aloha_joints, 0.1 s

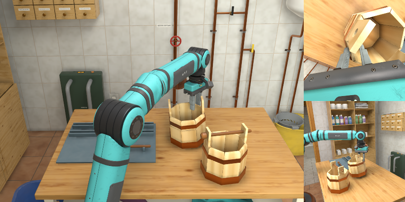R joints 26 20 72 0 87 -76, 782 -355 154, 0 0 -100, -76 65 0, 28. Camera -487 -275 829, 89 8 -46, 8 -100 -2
[0.458, 0.357, 1.257, 0.002, 1.525, -1.321, 0.25]

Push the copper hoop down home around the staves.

[0.459, 0.356, 1.237, 0.003, 1.543, -1.322, 0.25]
